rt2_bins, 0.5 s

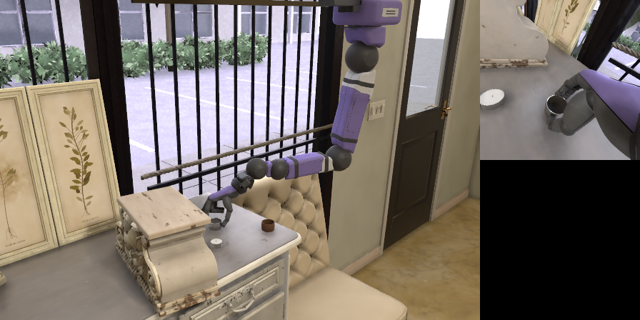R 517 -204 22, 38 16 -91, 58 -81 9, 42, tips 15 16 122, 24 73 123, 6 72 123, -9 31 78, -19 32 71. Base. Camera 1373 820 703, -65 -68 -32, -72 69 0

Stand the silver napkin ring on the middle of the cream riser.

0 128 128 128 128 128 128 189 129 145 124 128 120 126 128 122 126 129 127 125 129 128 125 128 128 128
